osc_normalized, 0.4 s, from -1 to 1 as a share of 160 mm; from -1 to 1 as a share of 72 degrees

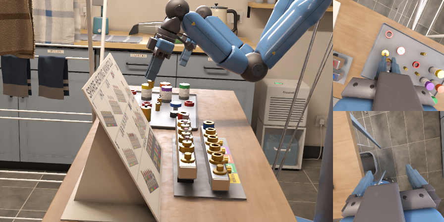R 518 -323 953, 34 0 -94, 0 -100 0, 94. L 635 325 1012, 33 7 -94, 22 -97 0, 14. Base. Camera 576 1924 1338, 0 -96 -27, -100 -2 5

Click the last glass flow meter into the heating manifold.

[0.000, 0.000, 0.000, 0.000, 0.000, 0.000, -1.00, -0.216, 0.563, -0.002, 0.001, -0.002, 0.132, 0.99, 0.000, 0.000, 0.000]
